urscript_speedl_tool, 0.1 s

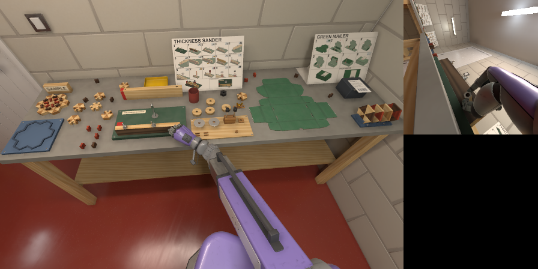R -148 736 578, -56 41 72, -64 -76 -6, 1, tips 16 32 122, 17 62 122, 7 33 76, -7 29 69, -17 31 61. Base. Camera 781, 0 80 60, 100 0 0

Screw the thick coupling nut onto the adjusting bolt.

speedl(in_tool([0.010, 0.007, 0.001, 0.92, 0.03, -1.05]), a=5)
rq_move(250)
set_thumb([0.000, -0.013, 0.003])
set_index([0.000, 0.000, 0.000])
set_middle([0.000, 0.000, 0.000])
set_ring([0.000, 0.000, 0.000])
set_little([0.000, 0.000, 0.000])
set_base([0.000, 0.000, 0.00])
